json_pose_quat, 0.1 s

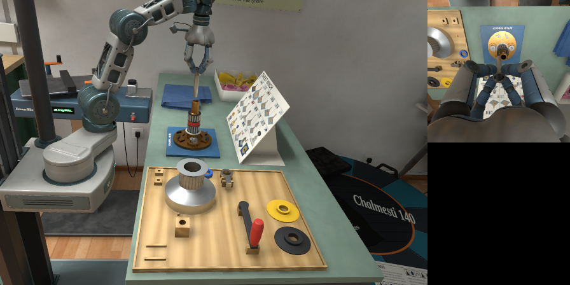R 452 337 1181, 0 -1 -100, 70 71 -1, 20, tips 0 -19 157, 20 0 157, 0 20 157, -19 0 157. Base. Camera 374 -851 1550, 13 86 -50, 99 -9 10
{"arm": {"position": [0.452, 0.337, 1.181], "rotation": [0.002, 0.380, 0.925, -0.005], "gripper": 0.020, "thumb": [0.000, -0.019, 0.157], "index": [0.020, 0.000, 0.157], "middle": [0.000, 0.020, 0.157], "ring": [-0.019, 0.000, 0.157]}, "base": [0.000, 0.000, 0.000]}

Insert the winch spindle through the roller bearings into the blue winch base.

{"arm": {"position": [0.457, 0.352, 1.169], "rotation": [0.001, 0.380, 0.925, 0.001], "gripper": 0.005, "thumb": [0.000, -0.006, 0.151], "index": [-0.001, 0.000, 0.146], "middle": [0.001, -0.002, 0.145], "ring": [-0.001, 0.000, 0.146]}}
